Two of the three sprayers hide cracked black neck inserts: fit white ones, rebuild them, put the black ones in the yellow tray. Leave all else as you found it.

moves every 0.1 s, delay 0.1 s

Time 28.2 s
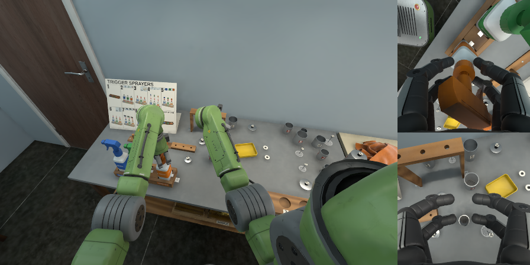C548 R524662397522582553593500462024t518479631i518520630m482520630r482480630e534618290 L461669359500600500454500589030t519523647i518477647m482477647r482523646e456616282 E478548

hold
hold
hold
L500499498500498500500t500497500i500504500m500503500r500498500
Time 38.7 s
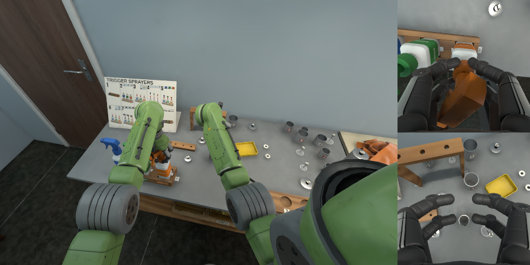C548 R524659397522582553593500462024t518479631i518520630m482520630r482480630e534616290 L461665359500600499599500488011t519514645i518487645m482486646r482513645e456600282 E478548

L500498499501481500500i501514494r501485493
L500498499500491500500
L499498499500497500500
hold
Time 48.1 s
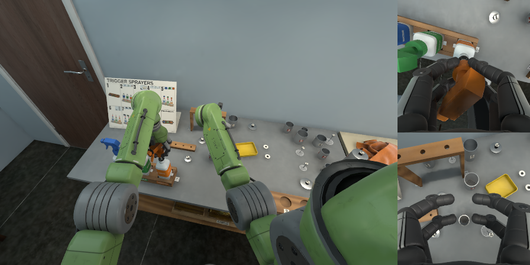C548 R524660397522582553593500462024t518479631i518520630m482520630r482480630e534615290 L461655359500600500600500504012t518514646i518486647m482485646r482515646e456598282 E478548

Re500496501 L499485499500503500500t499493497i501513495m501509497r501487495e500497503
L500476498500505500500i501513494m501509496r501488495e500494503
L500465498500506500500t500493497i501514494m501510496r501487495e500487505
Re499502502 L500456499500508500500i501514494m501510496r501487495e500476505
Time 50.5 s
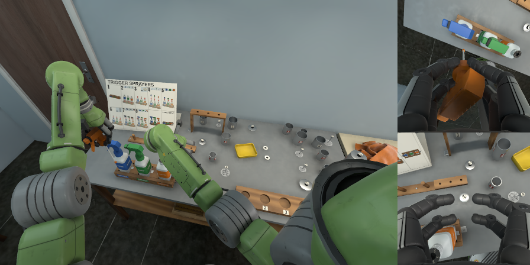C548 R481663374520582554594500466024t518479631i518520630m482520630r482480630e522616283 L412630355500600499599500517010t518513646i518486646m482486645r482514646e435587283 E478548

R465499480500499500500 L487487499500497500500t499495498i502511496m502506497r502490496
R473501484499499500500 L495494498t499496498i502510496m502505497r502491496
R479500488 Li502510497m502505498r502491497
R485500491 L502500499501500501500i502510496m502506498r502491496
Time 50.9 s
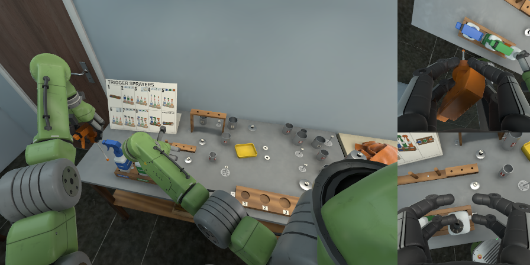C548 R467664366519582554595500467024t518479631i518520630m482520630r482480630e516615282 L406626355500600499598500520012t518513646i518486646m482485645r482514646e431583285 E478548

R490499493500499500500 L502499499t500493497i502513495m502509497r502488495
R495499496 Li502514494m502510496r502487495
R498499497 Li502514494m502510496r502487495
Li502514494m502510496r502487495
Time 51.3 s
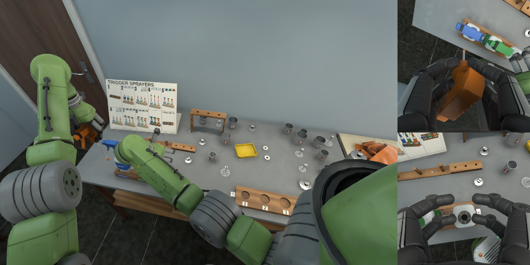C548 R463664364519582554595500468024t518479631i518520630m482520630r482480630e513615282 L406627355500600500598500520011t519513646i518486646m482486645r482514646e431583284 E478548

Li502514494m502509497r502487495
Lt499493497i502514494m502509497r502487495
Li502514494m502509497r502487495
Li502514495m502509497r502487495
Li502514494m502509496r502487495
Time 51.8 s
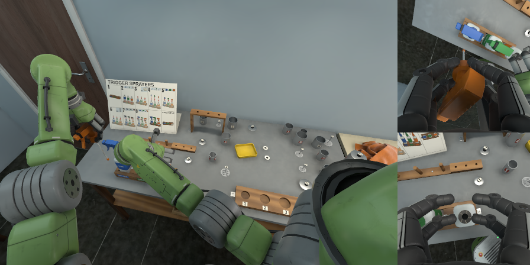C548 R463664364519582554595500468024t518479631i518520630m482520630r482480630e513615282 L406627355500600500598500520011t519513646i518486646m482486645r482514646e431583284 E478548

R502499499 L502499499i502514494m502509496r502487495
L503499499i502514494m502509496r502487495
R502500500 Li502514495m502509497r502487495
Li502514495m502509497r502487495
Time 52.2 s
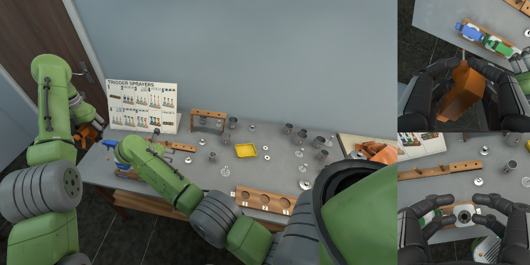C548 R463664364519582554595500468024t518479631i518520630m482520630r482480630e513615282 L407627355500600500598500520011t519513646i518486646m482486645r482514646e431583284 E478548

Li502514495m502509497r502487495
R501499499 Li502514494m502509496r502487495
R502501499t500498500i500503500m500503500r500497500 Li502514494m502509496r502487495
R502504501 Li502514494m502509496r502487495
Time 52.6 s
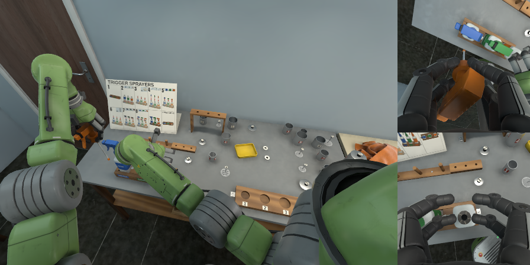C548 R463664364519582554595500468024t518479631i518520630m482520630r482480630e513615282 L407627355500600500598500520011t519513646i518486646m482486645r482514646e431583284 E478548

R502507502t500498500 Li502514494m502509497r502487495
R502508502 Li502514494m502509497r502487495
R502507501 Li502514494m502509497r502487495
R501505500 Li502514494m502509496r502487495
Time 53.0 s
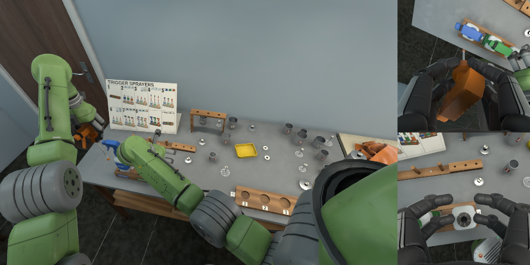C548 R464667365519582554595500468029t518477631i518523630m482523630r482477630e513616283 L407627355500600500598500520011t519513646i518486646m482486645r482514646e431583284 E478548

R501503499 Li502514494m502509496r502487495
R501502499 Li502514494m502509496r502487495
Li502514494m502509497r502487495
Li502514494m502509497r502487495
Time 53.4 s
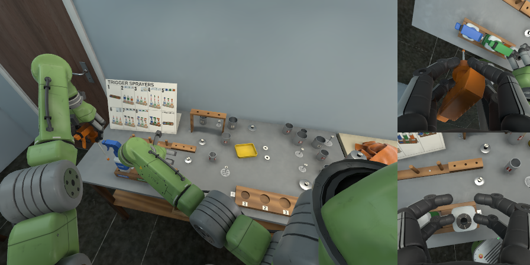C548 R464669365519582554595500468029t518477631i518523630m482523630r482477630e513617283 L407627355500600500598500520011t519513646i518486646m482486645r482514646e431583284 E478548

Li502514494m502509497r502487495
Li502514495m502509497r502487495
Li502514495m502509497r502487495
Rt500506500i500495500m500495500r500505500 Li502514495m502509497r502487495
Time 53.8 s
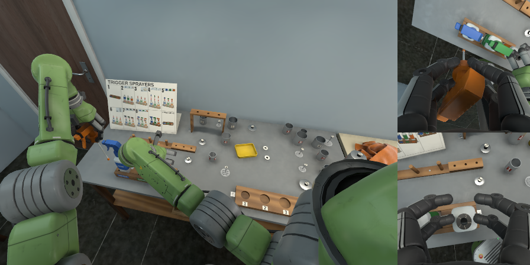C548 R464669365519582554595500468029t518477631i518523630m482523630r482477630e513617283 L407627355500600500598500520011t519513646i518486646m482486645r482514646e431583284 E478548

Ri500489500m500489500r500511500 Li502514494m502509496r502487495
Rt500505500 Li502514494m502509496r502487495
Rt500503500i500495500m500495500r500505500 Li502514494m502509496r502487495
Ri500497500m500500499r500499499 Li502514494m502509497r502487495
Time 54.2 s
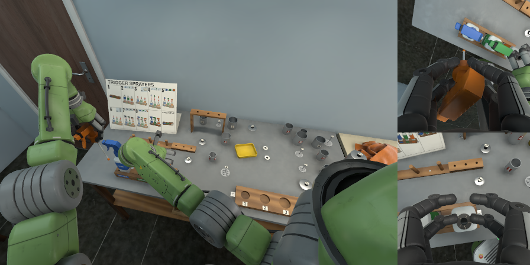C548 R464669365519582554595500468018t518482631i518516631m482517631r482483631e513617283 L407627355500600500598500520011t519513646i518486646m482486645r482514646e431583284 E478548

Rt500502500 Li502514494m502509497r502487495
Rt500503500 Li502514494m502509497r502487495
Rt500500499i500498499m500496499r500505498 Li502514494m502509496r502487495
Rt500502498i500495497m500492497r500508497 Li502514494m502509496r502487495
Rt500504497i500491495m500488495r500512495 Li502514494m502509496r502487495
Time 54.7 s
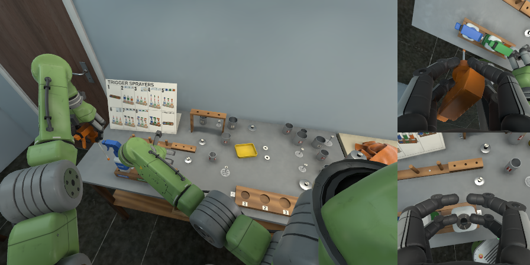C548 R464669365519582554595500468009t518486631i518512631m482517631r482482631e513617283 L407627355500600500598500520011t519513646i518486646m482486645r482514646e431583284 E478548

Rt500505497i500491495m500487494r500514494 Li502514494m502509497r502487495
Rm500487493r500514493 Li502514494m502509497r502487495
Ri500498499 Li502514494m502509497r502487495
Rt500499501i500501501m500490495r500511495 Li502514494m502509497r502487495
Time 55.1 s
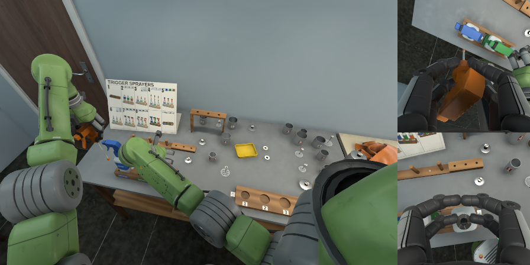C548 R464669365518582554595500468000t518490627i518503626m482516631r482483631e513617283 L407627355500600500598500520011t519513646i518486646m482486645r482514646e431583284 E478548

Rt500495503i500507504m500496498r500505498 Li502514494m502509497r502487495
R500498499t500495502i500506503 Li502514494m502509496r502487495
R500497499t500499500i500501501m500492496r500509496 Li502514494m502509496r502487495
R501496499t500504497i500494496m500488493r500513493 Li502514494m502509496r502487495
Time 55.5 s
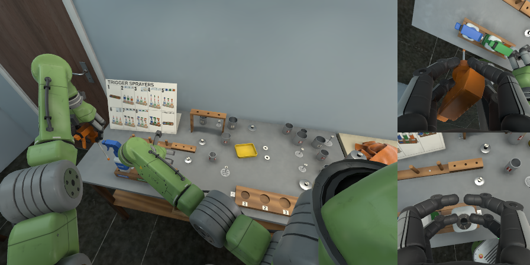C548 R464669365519582554595500468005t518486630i518508629m482516631r482483631e513616283 L407627355500600500598500520011t519513646i518486646m482486645r482514646e431583284 E478548

R501495498t500505497i500493496m500487493 Li502514494m502509497r502487495
R500495498 Li502514494m502509497r502487495
R500495497t500501500i500498499 Li502514494m502509497r502487495
R500496496t500499501i500501501m500491495r500508495 Li502514494m502509497r502487495
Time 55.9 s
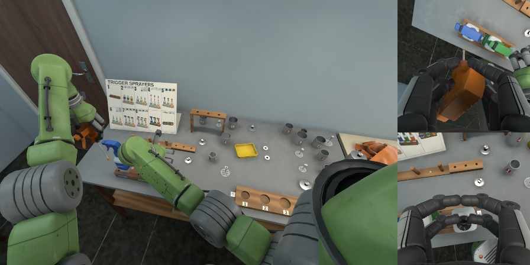C548 R464668365519582555595500468000t518490627i518503626m482514630r482486631e513616282 L407627355500600500598500520011t519513646i518486646m482486645r482514646e431583284 E478548

Rt500495503i500507504m500498499r500502499 Li502514494m502509497r502487495
R500499497t500499503i500509505m500498501r500502500 Li502514494m502509496r502487495
Rr500503500 Li502514494m502509496r502487495
Li502514494m502509496r502487495
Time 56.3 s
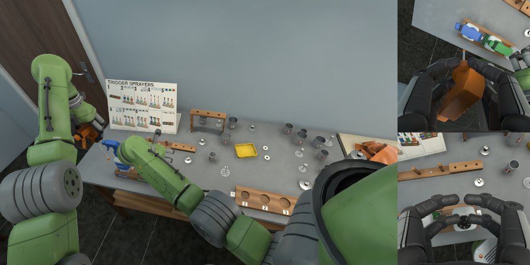C548 R464666365518582555595500468006t518487630i518510630m482513631r482486631e513616282 L407627355500600500598500520011t519513646i518486646m482486645r482514646e431583284 E478548

Li502514494m502509497r502487495
Rm500497499r500503499 Li502514494m502509497r502487495
Li502514494m502509497r502487495
Rt500494500i500505500m500502499r500498499 Li502514494m502509497r502487495
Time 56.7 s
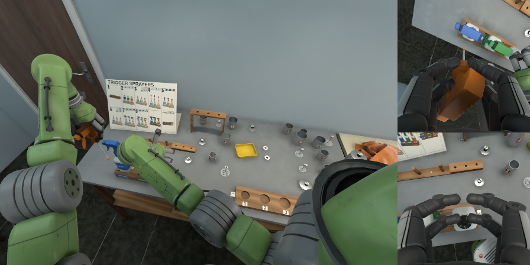C548 R464666365518582555595500468007t518488631i518512631m482514632r482487632e513616283 L407627355500600500598500520011t519513646i518486646m482486645r482514646e431583284 E478548

Rt500489501i500511500m500509499r500491499 Li502514494m503509497r502487495
Rt500490500m500511498r500489498 Li503514494m503509496r503487495
Rr500491499 Li503514494m503509496r503487495
Rm500503500r500496500 Li503514494m503509496r503487495
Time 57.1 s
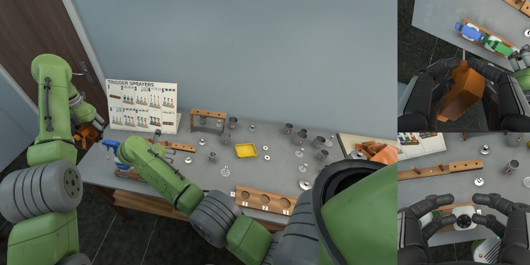C548 R464667365518582554595500468027t518478631i518521631m482522630r482478630e513616283 L407627355500600500598500520011t519513646i518486646m482486645r482514646e431583284 E478548

R501500498r500500501 Li503514494m503509497r503487495
R501501497 Li503514494m503509497r503487495
R500501496 Li503514494m503509497r503487495
R499501496 Li503514494m503509497r503487495
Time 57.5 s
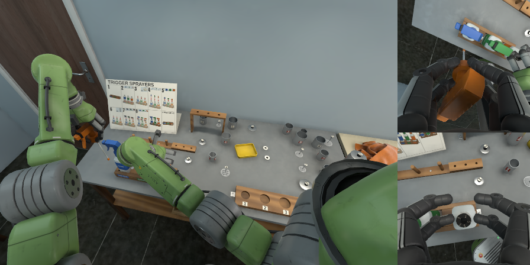C548 R464667364519582554595500468030t518477631i518523631m482523630r482477631e513616282 L407627355500600500598500520011t519513646i518486646m482486645r482514646e431583284 E478548

R499501496 Li503514494m503509497r503487495
R500501496 Li503514494m503509496r503487495
R500501496 Li503514494m503509496r503487495
Li503514494m503509496r503487495
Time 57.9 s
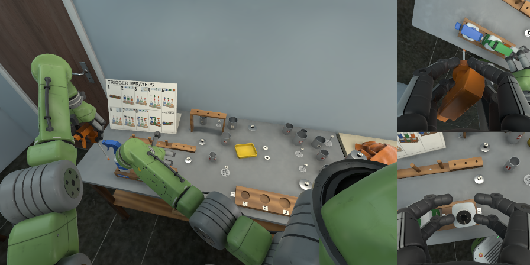C548 R463668363519582554595500468030t518477631i518523631m482523630r482477631e513616282 L407627355500600500598500520011t519513646i518486646m482486645r482514646e431583284 E478548

Li503514494m503509497r503487495
Li503514494m503509497r503487495
Li503514494m503509497r503487495
Li503514494m503509497r503487495
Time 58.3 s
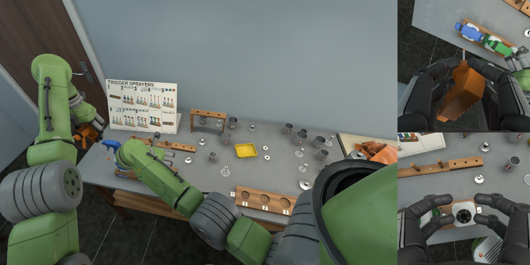C548 R463668363519582554595500468030t518477631i518523631m482523630r482477631e513616282 L407627355500600500598500520011t519513646i518486646m482486645r482514646e431583284 E478548

Li503514494m503509497r503487495
Lt499493498i503514494m503509496r503487495
R501500499t500506500i500494500m500495500r500506500 Li503514494m503509496r503487495
Rt500511500i500489500m500489500r500511500 Li503514494m503509496r503487495
R501500499t500502499i500497499m500497499r500503499 Li503514494m503509497r503487495
Rt500500498i500497497m500497498r500504497 Lt499494498i503513495m503508498r503488496
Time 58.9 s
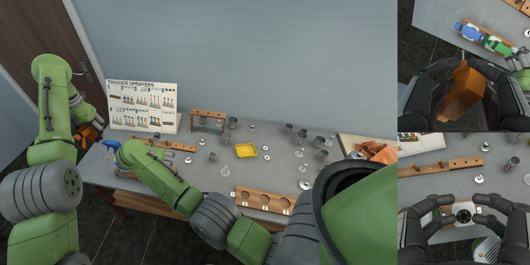C548 R463668363519582554595500468019t518482631i518518631m482519631r482481631e513616282 L407627355500600500598500520011t518513646i518486646m482486645r482514646e431583284 E478548

Rt500499498i500499497m500497497 Li503512495m503507497r503489496
Rt500504499i500495498m500494498r500507497 Lt499495498i503511496m503506498r503490497
Ri500495499m500493498 Li503510496m503505498r503491496
Rt500503500i500495499m500492497r500508497 Lt499496498i503509497m503505499r503491497
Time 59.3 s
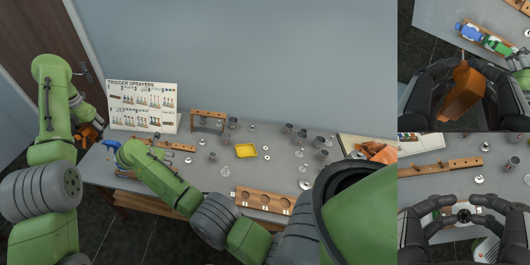C548 R463668363519582554595500468016t518483629i518515628m482518630r482482630e513617282 L407627355500600500598500520011t518513646i518486646m482486645r482515646e431583284 E478548

Rt500502499m500491496r500509496 Li503509497m503504499r503491497
Rt500502499i500497499r500510495 Li503509496m503505498r503492497
Rt500502499i500497499m500490495r500511495 Li503511496m503506498r503491497
Rt500502499i500497498m500489494r500512494 Lt500495498i503511495m503507497r503490496
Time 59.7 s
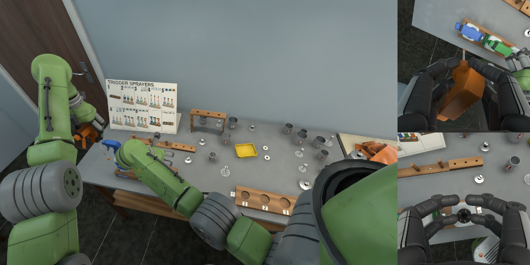C548 R463668363519582554595500468006t518487628i518510627m482518630r482482630e513617282 L407627355500600500598500520012t518513646i518486646m482485646r482515646e431583284 E478548

Rt500502499m500488494 Lt500494497i503512495m503508497r503488495
R501499499i500498498m500487493r500513493 Li503513495m503508497r503488495
R501498499t500502499i500498499m500486493r500514493 Lt499493497i503513495m503509497r503487495
R501497499i500498499r500515492 Li503514495m503509497r503487495
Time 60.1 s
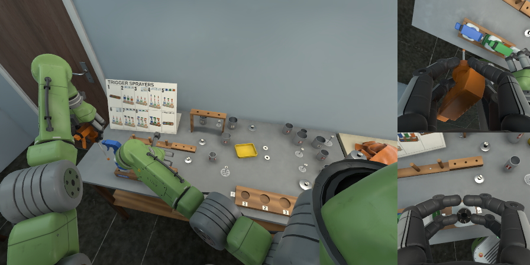C548 R463668363519582554595500468001t518490627i518507625m482518630r482482630e513617282 L407627355500600500598500520011t519513646i518486646m482486645r482514646e431583284 E478548

R501496499t500502499i500497499m500485492r500516492 Li503514494m503509496r503487494
R501495499m500484491r500517491 Li503514494m503509496r503487494
R501494499 Li503514494m503509496r503487495
R501494499i500498499 Li503514494m503509496r503487495
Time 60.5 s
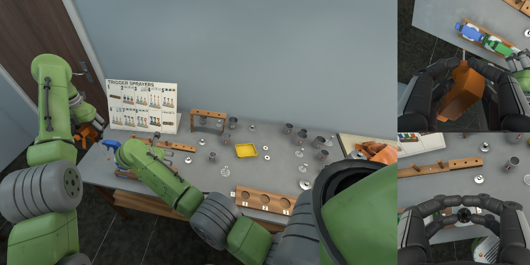C548 R463667363519582554595500468000t518491626i518505624m482518630r482482631e513616281 L407627355500600500598500520011t518513646i518486646m482486645r482514646e432583284 E478548

R501494499t500498501i500503502m500489495r500511494 Li503514494m503509496r503487495
R501494499t500494503i500509504m500496498r500505497 Li503514495m503509497r503487495
R501494499i500508504m500495498r500506497 Li503514495m503509497r503487495
R501495499t500501500i500499500m500489494r500512494 Li503514495m503509497r503487495
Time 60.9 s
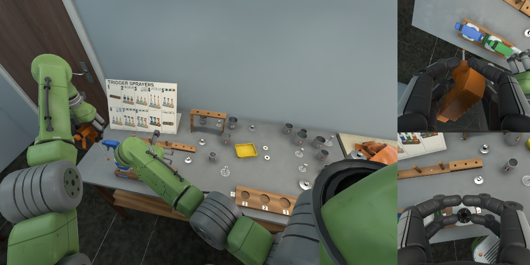C548 R463665363518582554595500468002t518489627i518508626m482518631r482482631e513615282 L407627355500600500598500520011t518513646i518486646m482486645r482514646e431583284 E478548

Rt500506497i500491495m500483491r500516491 Li503514494m503509496r503487495
Li503514494m503509496r503487495
Li503514494m503509496r503487495
Ri500498499 Li503514494m503509497r503487495
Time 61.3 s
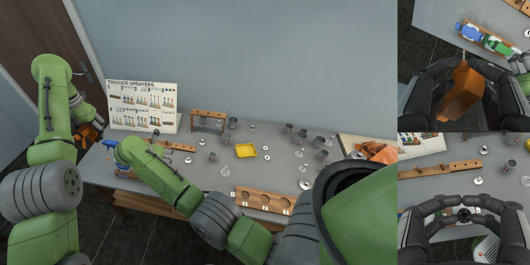C548 R463664363519582554595500468000t518491626i518505624m482518631r482482630e513615282 L407627355500600500598500520011t518513646i518486646m482486645r482514646e431583284 E478548

Rt500498501i500503502m500489494r500511494 Li503514494m503509497r503487495
R504498501t500494503i500509505m500495498r500505498 Li503514494m503509497r503487495
R509497504t500493504i500510505m500497499r500503499 Li503514494m503509496r503487495
R515497507500501500500t500499501i500502501m500492496r500509496 Li503514494m503509496r503487495
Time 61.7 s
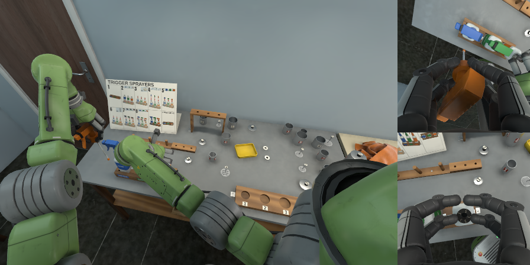C548 R464664363519582554595500468006t518487628i518509627m482518631r482482631e513615282 L407627355500600500598500520011t518513646i518486646m482486645r482514646e432583284 E478548

R519497509t500505497i500493495m500486492r500515492 Li503514494m503509496r503487495
R524497511500501500500t500508495i500489493m500484490r500517490 Li503514494m503509497r503487495
R528496513500501500500t500505497i500492496m500483491 Li503514494m503509497r503487495
R535498515500502500500t500502499i500497499 Li503514494m503509497r503487495
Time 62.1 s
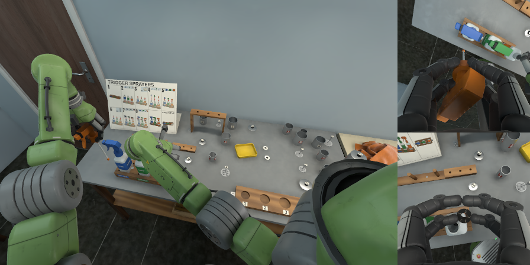C548 R470663367519582554595500467000t518491626i518506624m482518631r482482631e517615282 L407627355500600500598500520011t518513646i518486646m482486645r482514646e431583284 E478548

R544498518500502500500t500499501i500500501m500486493r500514493 Li503514495m503509497r503487495
R550499520501502500500t500496502i500506503m500492496r500508496 Li503514495m503509497r503487495
R553502519500503500500t500493504i500511505m500497499r500503499 Li503514494m503509496r503487495
R553504518500503500500t500498501i500504502m500492496r500509496 Li503514494m503509497r503487495
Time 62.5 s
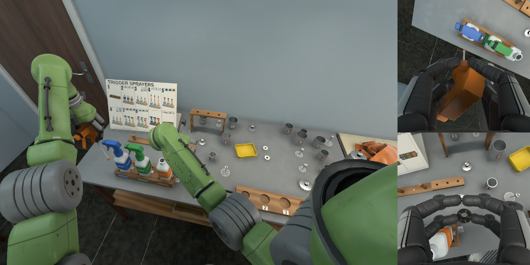C548 R490662376520582554594500465002t518489628i518507626m482518631r482482631e524617282 L407627355500600500598500520011t518513646i518486646m482486645r482514646e431583284 E478548

R554506517500503500500t500504498i500495497m500486492r500514492 Li503514494m503509497r503487495
R553509515501503499500t500507496i500490494m500484491r500517491 Li503514494m503509497r503487495
R553511514501503499500 Li503514494m503509496r503487495
R552514513500503500500t500502499i500497499 Li503514494m503509496r503487495
